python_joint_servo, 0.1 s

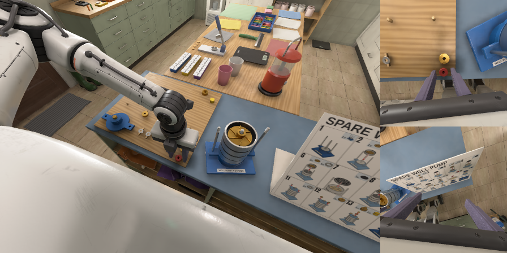R joints 147 70 -115 100 -65 115 -119, 361 -399 1202, 0 0 -100, -48 -88 0, 128. L joints 96 40 -120 126 77 -66 92, 328 156 856, 0 0 -100, 7 -100 0, 42. Torso joints 400. Base. Head 23 54. Camera 137 28 1358, 54 23 -81, 39 -92 0
right.servo_j([2.569, 1.217, -2.002, 1.752, -1.142, 2.015, -2.085])
right.gripper.move(0.128)
left.servo_j([1.667, 0.704, -2.090, 2.205, 1.351, -1.161, 1.600])
left.gripper.move(0.042)
torso.move(0.400)
base.move(0.000, 0.000, 0.000)
head.move(0.398, 0.950)

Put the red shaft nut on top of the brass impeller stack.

left.servo_j([1.640, 0.699, -2.101, 2.192, 1.318, -1.146, 1.606])
head.move(0.397, 0.948)
